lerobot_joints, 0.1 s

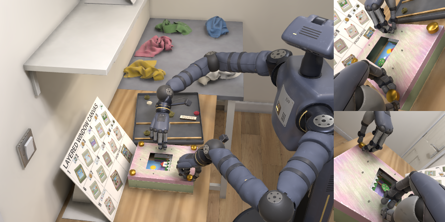R joints 70 42 -80 87 113 -44 -51, 567 -77 86, 7 26 -96, 21 94 27, 3, tips 16 39 124, 24 56 125, 6 56 126, -10 40 66, -21 39 60. L joints 77 50 -90 121 56 -55 38, 478 105 84, 0 1 -100, -76 65 1, 19, tips 16 -30 124, 23 -64 125, 6 -64 125, -10 -40 59, -21 -40 53. Torso joints 659. Base. Camera 624 1170 1165, -5 -81 -59, -100 7 -2
{"right_j1.pos": 69.8, "right_j2.pos": 42.1, "right_j3.pos": -80.1, "right_j4.pos": 87.0, "right_j5.pos": 113.4, "right_j6.pos": -44.2, "right_j7.pos": -51.3, "right_grip.pos": 3, "right_thumb_x.pos": 15.6, "right_thumb_y.pos": 38.7, "right_thumb_z.pos": 124.0, "right_index_x.pos": 23.9, "right_index_y.pos": 55.9, "right_index_z.pos": 125.2, "right_middle_x.pos": 6.2, "right_middle_y.pos": 56.5, "right_middle_z.pos": 125.6, "right_ring_x.pos": -10.0, "right_ring_y.pos": 40.1, "right_ring_z.pos": 65.9, "right_little_x.pos": -21.4, "right_little_y.pos": 39.0, "right_little_z.pos": 59.6, "left_j1.pos": 77.1, "left_j2.pos": 50.4, "left_j3.pos": -90.4, "left_j4.pos": 120.6, "left_j5.pos": 55.9, "left_j6.pos": -54.9, "left_j7.pos": 37.6, "left_grip.pos": 19, "left_thumb_x.pos": 15.8, "left_thumb_y.pos": -30.2, "left_thumb_z.pos": 124.1, "left_index_x.pos": 23.3, "left_index_y.pos": -63.9, "left_index_z.pos": 125.1, "left_middle_x.pos": 6.4, "left_middle_y.pos": -63.6, "left_middle_z.pos": 124.8, "left_ring_x.pos": -9.5, "left_ring_y.pos": -40.3, "left_ring_z.pos": 59.1, "left_little_x.pos": -21.0, "left_little_y.pos": -39.6, "left_little_z.pos": 53.5, "t1.pos": 658.8, "forward.pos": 0.0, "left.pos": 0.0, "turn_left.pos": 0.0}

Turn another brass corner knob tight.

{"right_j1.pos": 68.7, "right_j2.pos": 41.7, "right_j3.pos": -80.3, "right_j4.pos": 85.8, "right_j5.pos": 113.6, "right_j6.pos": -44.3, "right_j7.pos": -52.7, "right_grip.pos": 25, "right_thumb_x.pos": 14.1, "right_thumb_y.pos": 17.3, "right_thumb_z.pos": 127.1, "right_index_x.pos": 23.9, "right_index_y.pos": 56.1, "right_index_z.pos": 125.2, "right_middle_x.pos": 6.3, "right_middle_y.pos": 56.6, "right_middle_z.pos": 125.7, "right_ring_x.pos": -10.1, "right_ring_y.pos": 40.1, "right_ring_z.pos": 66.0, "right_little_x.pos": -21.5, "right_little_y.pos": 39.3, "right_little_z.pos": 59.7, "left_j1.pos": 79.1, "left_j2.pos": 51.2, "left_j3.pos": -91.8, "left_j4.pos": 115.4, "left_j5.pos": 72.5, "left_j6.pos": -47.4, "left_j7.pos": 11.1, "left_grip.pos": 4, "left_thumb_x.pos": 15.0, "left_thumb_y.pos": -39.1, "left_thumb_z.pos": 121.0, "left_index_x.pos": 22.7, "left_index_y.pos": -59.1, "left_index_z.pos": 123.3, "left_middle_x.pos": 6.4, "left_middle_y.pos": -58.9, "left_middle_z.pos": 122.9, "left_ring_x.pos": -9.6, "left_ring_y.pos": -41.3, "left_ring_z.pos": 56.9, "left_little_x.pos": -20.9, "left_little_y.pos": -40.1, "left_little_z.pos": 52.2, "t1.pos": 658.1, "forward.pos": 0.0, "left.pos": 0.0, "turn_left.pos": 0.0}
